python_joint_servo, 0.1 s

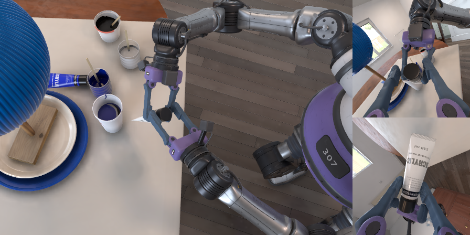R joints 42 50 -14 105 -93 77 124, 552 -276 230, 49 65 -58, -86 23 -46, 37. L joints 61 -10 -49 69 -94 41 -59, 538 -256 266, 11 -99 -10, -94 -8 -33, 53. Torso joints 130. Camera 715 160 1268, -18 -36 -92, -90 44 0
right.servo_j([0.739, 0.870, -0.250, 1.825, -1.616, 1.352, 2.166])
right.gripper.move(0.037)
left.servo_j([1.066, -0.173, -0.847, 1.203, -1.641, 0.711, -1.025])
left.gripper.move(0.053)
torso.move(0.130)

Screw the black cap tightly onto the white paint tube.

right.gripper.move(0.034)
left.gripper.move(0.054)
